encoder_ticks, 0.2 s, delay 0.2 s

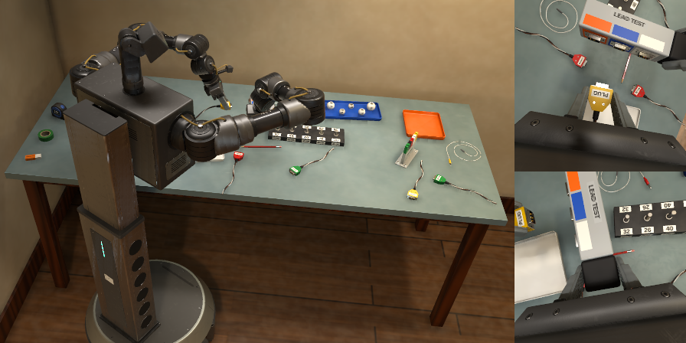R joints 96 33 -104 110 -55 -16 -56, 568 -133 158, 36 30 -88, 64 -77 0, 54. L joints 86 20 -86 100 -71 -17 -60, 574 41 169, 31 -32 -90, -71 -70 0, 39. Torso joints 749. Base. Camera -967 -1160 1524, 62 42 -66, 59 -81 4
3139,2419,864,3305,1418,1868,1414,54,3031,2275,1074,3183,1240,1855,1369,39,749,0,0,2048

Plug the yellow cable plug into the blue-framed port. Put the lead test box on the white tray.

3137,2378,878,3321,1416,1868,1413,44,3035,2246,1073,3145,1242,1858,1361,29,749,0,0,2048
